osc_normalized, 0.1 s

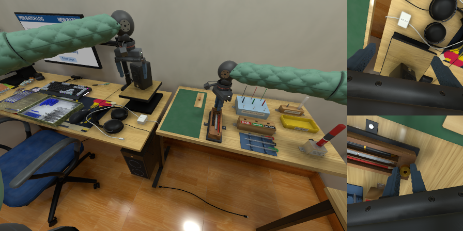R 751 -160 65, 0 0 -100, 93 36 0, 21. L 733 286 236, 0 0 -100, 0 100 0, 110. Camera 146 12 522, 74 9 -67, 13 -99 0

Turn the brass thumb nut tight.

[0.003, -0.007, -0.001, -0.003, 0.000, -0.301, 1.00, 0.000, -0.001, 0.000, 0.000, 0.000, 0.000, -1.00]
